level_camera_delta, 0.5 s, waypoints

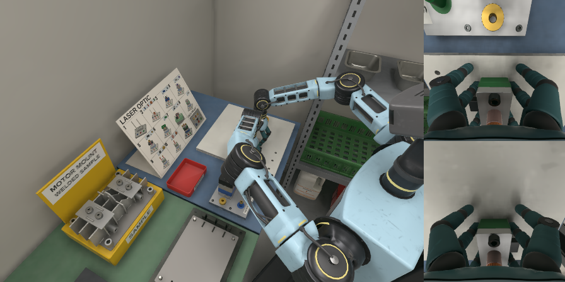R 202 804 785, 0 100 0, 89 0 -45, 67, tips 19 -42 131, 19 42 131, -19 32 132, -19 -34 133. L 147 805 676, 0 100 0, -89 0 45, 69, tips 19 43 131, 19 -43 132, -19 -33 132, -19 34 133. Base. Camera 825, 0 72 69, 100 0 0

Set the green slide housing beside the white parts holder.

R500500500500500500501i500500500m500478495r500523495 L500501500500500500542t500523500i500477500m500467499r500532499 B500500500
